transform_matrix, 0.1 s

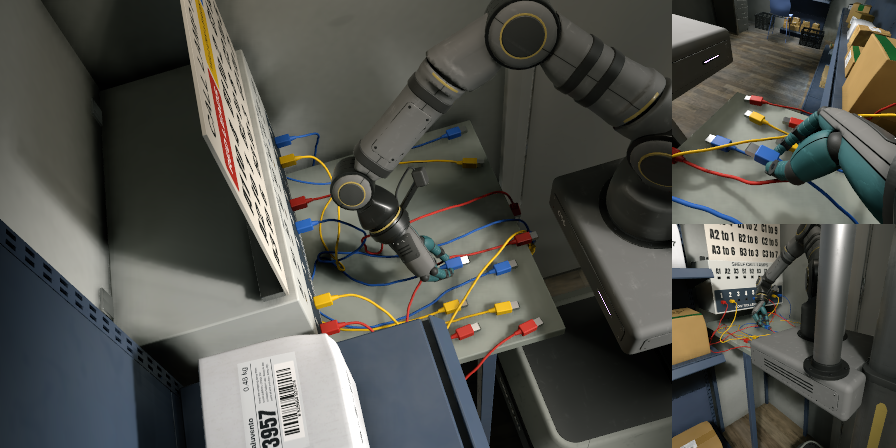R 377 -23 897, -54 -11 -83, 4 99 -16, 4, tips 12 27 105, 13 50 106, 6 37 54. Base. Camera 509 484 1883, 2 -55 -84, -96 23 -17
matrix: -0.838 0.043 -0.544 0.377 0.122 0.986 -0.110 -0.023 0.532 -0.159 -0.832 0.897; gripper: 0.004; thumb: 0.012 0.027 0.105; index: 0.013 0.050 0.106; middle: 0.006 0.037 0.054
base: 0.000 0.000 0.000

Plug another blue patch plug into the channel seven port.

matrix: -0.742 0.260 -0.617 0.375 0.438 0.885 -0.154 -0.033 0.506 -0.385 -0.772 0.927; gripper: 0.000; thumb: 0.014 0.043 0.100; index: 0.015 0.034 0.100; middle: 0.006 0.038 0.053
